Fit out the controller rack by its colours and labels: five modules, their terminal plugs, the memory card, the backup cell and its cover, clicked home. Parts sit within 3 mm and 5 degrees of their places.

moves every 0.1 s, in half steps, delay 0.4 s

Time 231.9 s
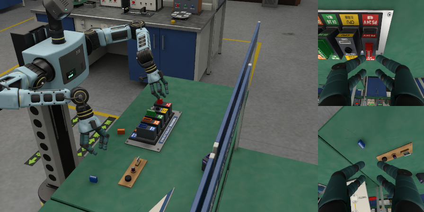C533 R434701479527592470574500567026t518479631i519521631m481521631r481479631e346639478 L499703594540590482536503593021t519519631i519481631m481482631r481518631e464648678

R489542481498458501500 L499494632503496503500
R489538483498462501500 L499496624505496502500
R492536484500468500500 L500496611
R491534486500472500500 L500496598503496501500
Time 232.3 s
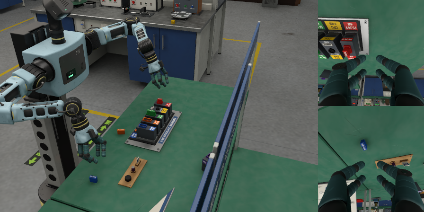C533 R432708476534592479555499584026t518479631i519521631m481521631r481479631e338655478 L499699614540590483535502594021t519519631i519481631m481482631r481519631e455647694

R492532490500480500500 L499496584
R495530493498486501500 L498496571503496501500
R497526497498492501500 L498496554
R497520499 L499498539
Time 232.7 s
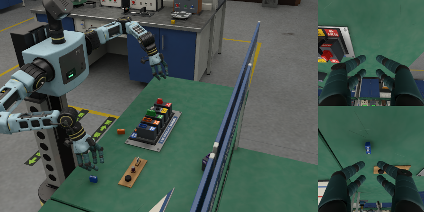C533 R431715473537592486535500594026t518479631i519521631m481521631r481479631e334666481 L500698635539591485533501594021t519519631i519481631m481481631r481519631e442650708

R497514499 L500498523
hold
R498502501
L499500503
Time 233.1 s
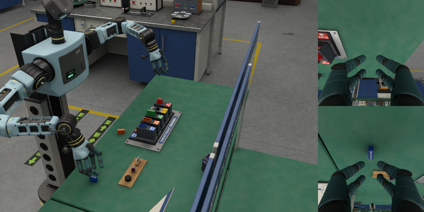C533 R430720472538592489526500596026t518479631i519521631m481521631r481479631e333668481 L500697646539591487531501595021t519519631i519481631m481481631r481519631e433653714

hold
hold
hold
R498508501
R498518501502502499500
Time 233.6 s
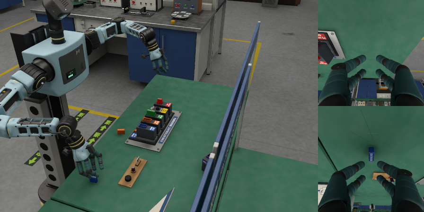C533 R430722471538592489526501596026t518479631i519521631m481521631r481479631e333669481 L500697649539591487531500595021t519519631i519481631m481481631r481519631e431653715

R498526501
R498528501
R498526501e505490496
R498522501e505490496
R498518501e505490496
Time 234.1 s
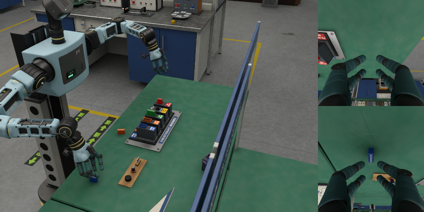C533 R430724471538592489527500596026t518479631i519521631m481521631r481479631e333668481 L500697649539591487531500595021t519519631i519481631m481481631r481519631e431653715

R498512501e503492497
hold
R498502501
R498500501
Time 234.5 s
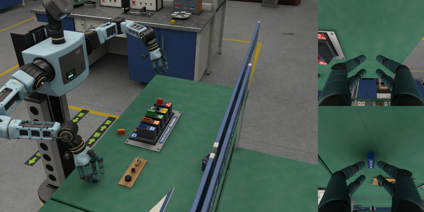C533 R431729471538592490527500596026t518479631i519521631m481521631r481479631e334667481 L500697649539591487531500595021t519519631i519481631m481481631r481519631e431653715

Rt500505500i500495500m500496500r500505500
hold
Rt500505500r500505500
Rt500505500i500495500m500496500r500505500
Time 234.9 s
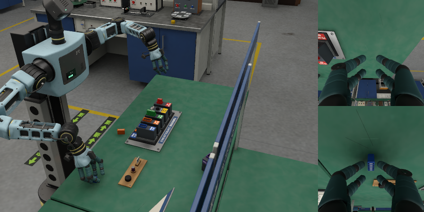C533 R431730471538592490527500596026t518479631i519521631m481521631r481479631e334667481 L500697649539591487531500595021t519519631i519481631m481481631r481519631e431653715

Rt500505500i500496500m500496500r500505500
Rt500505500i500496500r500505500
Rt500501500i500500501m500496500r500505500
Rm500496501r500505500
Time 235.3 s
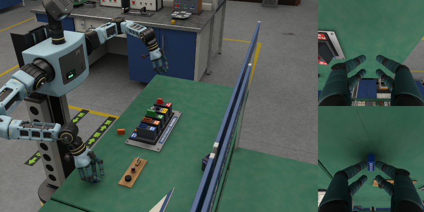C533 R431730471538592490527500596016t518484631i519517631m481518631r481484631e334666481 L500697649539591487531500595021t519519631i519481631m481481631r481519631e431653715

Ri500500499r500505500
Rm500496500r500505500
Rm500495500r500504500
Rm500494500r500503500
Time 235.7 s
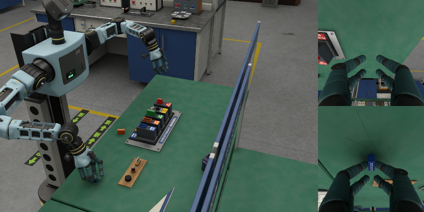C533 R431730471538592490527500596012t518487632i519515632m481513631r481489631e334666481 L500697649539591487531500595021t519519631i519481631m481481631r481519631e431653715

Rm500495500
Rt500508497i500490496m500490495r500510495
Rt500521489i500470484m500472481r500529480
Rt500531480i500457468m500459463r500542462
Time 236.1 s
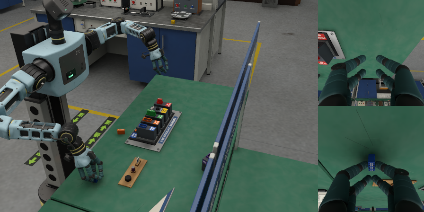C533 R431730471538592490527500596013t518487631i519516631m481509631r481494631e334666481 L500697649539591487531500595021t519519631i519481631m481481631r481519631e431653715

Rt500532477i500455462m500458458r500543456
Rt500531478i500455462r500543457
R498498501t500530479
R498494501m500459459
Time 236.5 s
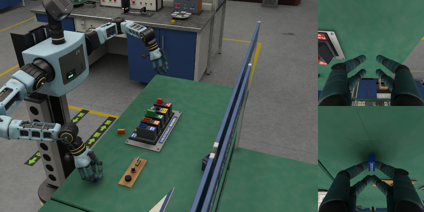C533 R431730471538592490527500596008t518490630i519514630m481506630r481496631e334666481 L500697649539591487531500595021t519519631i519481631m481481631r481519631e431653715

R498492501
R498486501
R496484501
R498486501
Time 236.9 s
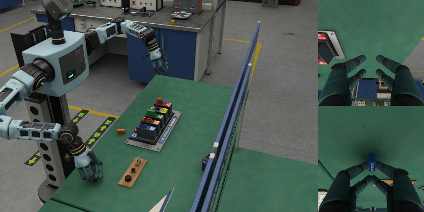C533 R431730471538592490527500596007t518491629i519514630m481505630r481496630e334666481 L500697649539591487531500595021t519519631i519481631m481481631r481519631e431653715

R498490501
hold
hold
hold
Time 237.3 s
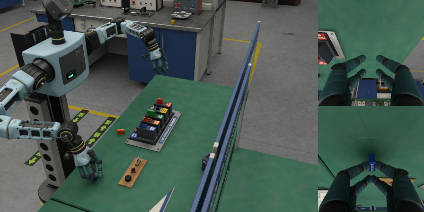C533 R430728471538592489527500596007t518491629i519514630m481505630r481496630e334667481 L500697649539591487531500595021t519519631i519481631m481481631r481519631e431653715

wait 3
Re500524506
Re498540511
R507494512t501529480i500455461
R517488530500502500500e519504495
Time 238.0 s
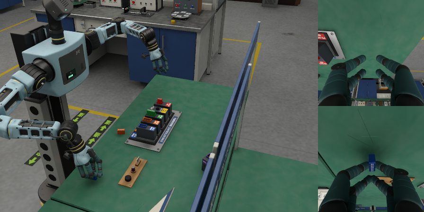C533 R431727471538592490527500596007t518491629i519514630m481505630r481496630e334667481 L500697649539591487531500595021t519519631i519481631m481481631r481519631e431653715

R534480552e534498488
R547474570502504499500e551530494
R559468585e570566504
R568464599502504499500
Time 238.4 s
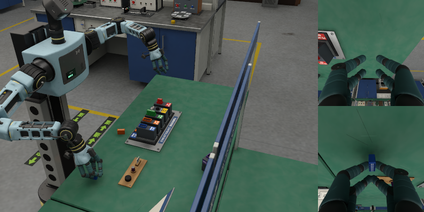C533 R431727472538592490527500596007t518491629i519514630m481505630r481496630e333672482 L500697649539591487531500595021t519519631i519481631m481481631r481519631e431653715

R573458605
R576456608501502497500
R576456608501502497500
R576458608501504497500
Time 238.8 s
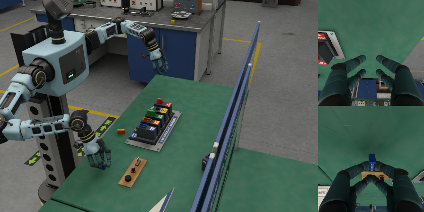C533 R440723484538592489530499595007t519491629i519514630m481505630r481496630e341676481 L500698649539591487531500595021t519519631i519481631m481481631r481519631e431653715

R573458607
R573458607502504499500
R569460602
R566462597504504499500
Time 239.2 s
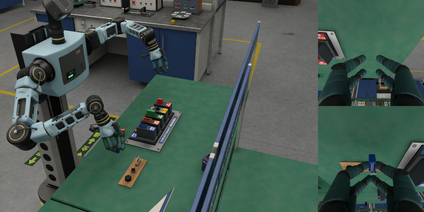C533 R453716503538592489531498595007t519491629i519514630m481505630r481496630e361689485 L500698649539591487531500595021t519519631i519481631m481481631r481519631e431653715

R560466587
R552470577501502497500
R544480567501502497500t499529481i500454460
R537490555
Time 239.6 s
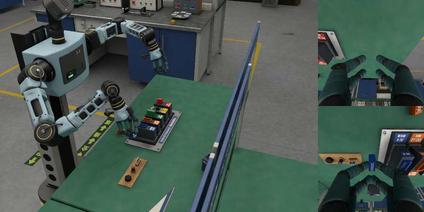C533 R466709521537592489534498594007t519491629i519514630m481505630r481496630e383693494 L500698649539591487531500595021t519519631i519481631m481481631r481519631e431653715

R525502540
R514512520
R503516509
R498514501
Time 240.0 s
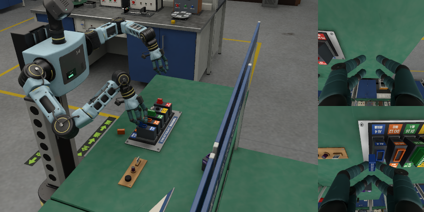C533 R476704534538592489535497593007t518491629i519514630m481505630r481496630e398691503 L500698649539591487531500595021t519519631i519481631m481481631r481519631e431653715

hold
hold
hold
hold
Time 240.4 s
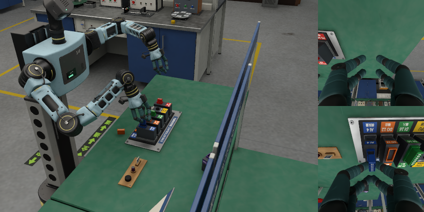C533 R479706538538592489536497593006t518491629i519514630m481505630r481496630e401691507 L500698649539591487531500595021t519519631i519481631m481481631r481519631e431653715

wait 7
R499498496
hold
hold
Ri500454458
hold
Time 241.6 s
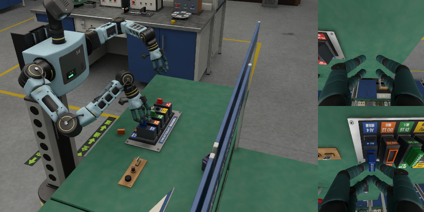C533 R479707538538592489536496593006t518491629i519514630m481505630r481496630e401691507 L500698649539591487531500595021t519519631i519481631m481481631r481519631e431653715

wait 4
R496504499t501528481
R496506499
R496508499
R496506499
R496508499
R498508501
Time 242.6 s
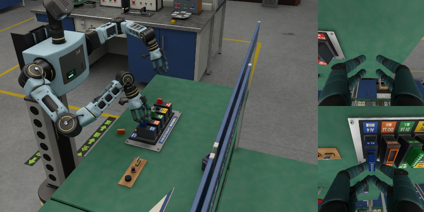C533 R479707538538592489536496593006t518491629i519514630m481505630r481496630e401691507 L500698649539591487531500595021t519519631i519481631m481481631r481519631e431653715

R498510501
R496512499501500502500
R496514499
R496518499 L497498499
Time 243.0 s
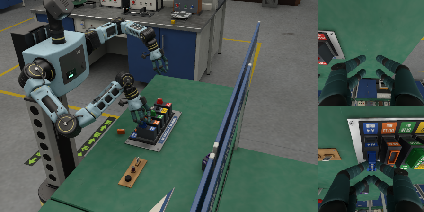C533 R479709538538592489536496593006t519491629i519514630m481505630r481496630e400692506 L500698649539591487531500595021t519519631i519481631m481481631r481519631e431653715

R497524499
R497528499
R497528499t500531479i500456463
R497530499
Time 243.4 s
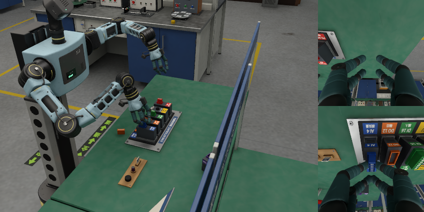C533 R479709538538592489536496593006t519491629i519513630m481505630r481496630e400692507 L500698649539591487531500595021t519519631i519481631m481481631r481519631e431653715

hold
R496524499
hold
R496522499
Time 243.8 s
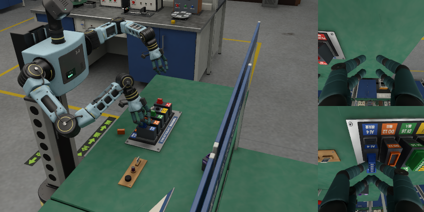C533 R478711538538592489536496593006t518491629i519513630m481505630r481496630e399692507 L500697649539591487531500595021t519519631i519481631m481481631r481519631e431653715

R496514499
R496506499
R496502499
R496498499
R496496499
hold
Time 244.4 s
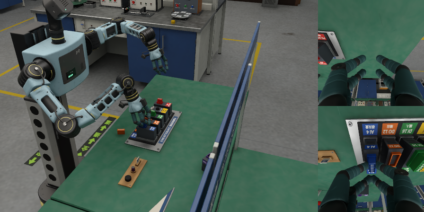C533 R479711538538592490536496593006t518491629i519513630m481505630r481496630e399693507 L500698649539591487531500595021t519519631i519481631m481481631r481519631e431653715

R496498499
hold
hold
Rt500517491i500473485m500475483r500526482
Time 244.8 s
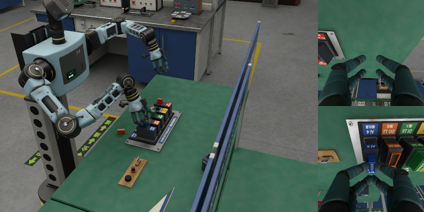C533 R479711538537592489536496593006t518491629i519513630m481505630r481496630e399693507 L500698649538591487531500595021t519519631i519481631m481481631r481519631e431653715

Rt501500500i500499500m500501500r500501500
Rt500498500i500502500m500502500r500498500
Rt500496500i500504500m500503500r500496500
Rt500493501i500506500m500509500r500488500
Rt500491501i500507500m500510500r500488500
Rt500495501i500504500
Ri500499500
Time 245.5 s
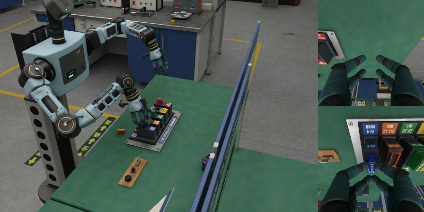C533 R478710538538592489536496593011t518489629i519516630m481508631r481495631e399692507 L500697649539591487531500595021t519519631i519481631m481481631r481519631e431653715

Rr500497500
Rm500501500
Rt500500501i500499501
Rm500501500
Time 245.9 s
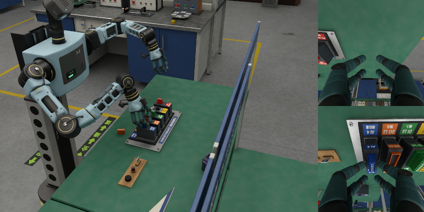C533 R478711538537592489536496593025t518481630i519522630m481516631r481484631e399692507 L500697649539591487531500595021t519519631i519481631m481481631r481519631e431653715

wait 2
R497478499
R492458501t500498500i500501500m500502500r500498500
R473452512499490498500e505478485
R445462524497478499500e489472466
R418484538496468501500i500501500e474468446
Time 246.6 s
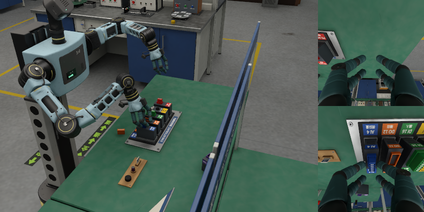C533 R478710538537592489536497593023t518481631i519520631m481519631r481481631e399692507 L500697649539591487531500595021t519519631i519481631m481481631r481519631e431653715

R401508545497462503500e460476444
R400528547497460503500e454494455
R407542543497462503500
R424552536499470503500
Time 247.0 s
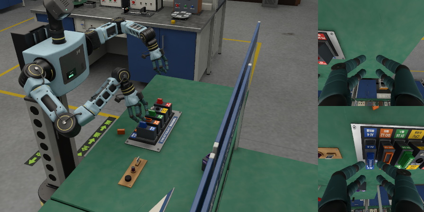C533 R473703541539592491528497596025t518479631i519520631m481521631r481479631e400689504 L500698649539591487531500595021t519519631i519481631m481481631r481519631e431653715

R442560528499476503500
R459562517501484502500
R476558509
R487548505
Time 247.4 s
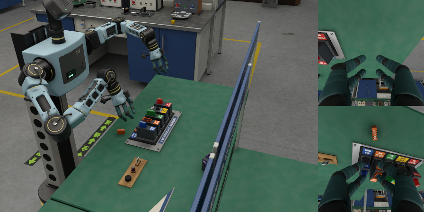C533 R457708549540592497507500600026t518479631i519521631m481521631r481479631e392687496 L500697649539591487531500595021t519519631i519481631m481481631r481519631e431653715

R492536501500498500500
R496522499
hold
hold
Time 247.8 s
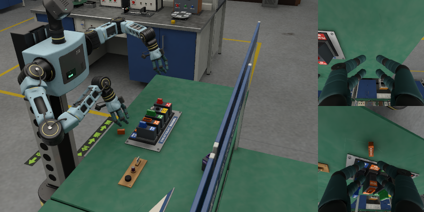C533 R451718552539592501498500600026t518479631i519521631m481521631r481479631e386691494 L500697649539591487531500595021t519519631i519481631m481481631r481519631e431653715

hold
hold
hold
hold
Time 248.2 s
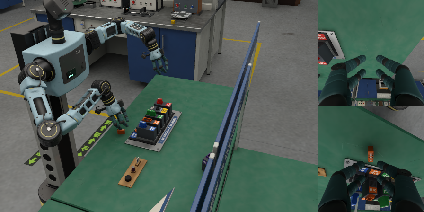C533 R450722552539592501497500600026t518479631i519521631m481521631r481479631e383692494 L500697649539591487531500595021t519519631i519481631m481481631r481519631e431653715

R499510498501500502500
R499520498
R499526498
R497528499
R497526499
R497522499
R497518499
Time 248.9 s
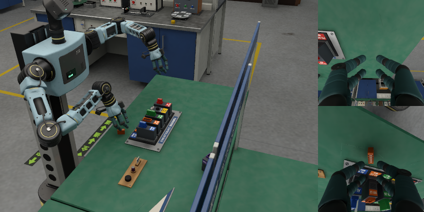C533 R451724552538592501497500600026t518479631i519521631m481521631r481479631e383693494 L500698649539591487531500595021t519519631i519481631m481481631r481519631e431653715

R497512499
hold
hold
R498500501
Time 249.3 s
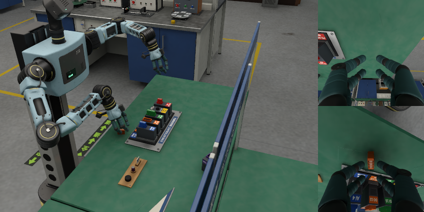C533 R451729552538592501497500600026t518479631i519521631m481521631r481479631e382694494 L500697649539591487531500595021t519519631i519481631m481481631r481519631e431653715

Rt500506500i500494500m500496500r500505500
hold
R497500499i500494500m500496500r500505500
Rt500506500i500494500m500496500r500505500
Rt500506500i500494500m500496500r500505500
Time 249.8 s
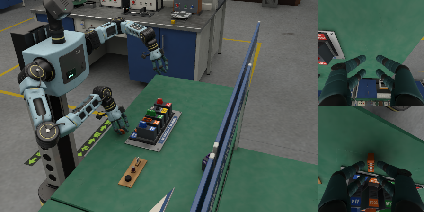C533 R451730552538592501497500600026t518479631i519521631m481521631r481479631e381694494 L500698649539591487531500595021t519519631i519481631m481481631r481519631e431653715

Rt500506500i500494500m500496500r500505500
Rt500500499i500499499m500496500r500505500
Rm500496500r500505500
Rm500496500r500505500
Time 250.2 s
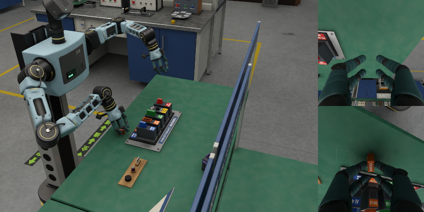C533 R451730552538592501497500600012t518486631i519514632m481516631r481485631e381694494 L500698649539591487531500595021t519519631i519481631m481481631r481519631e431653715

Rm500496500r500505500
Rm500496500r500505500
Rm500496500
Rm500499500r500501500
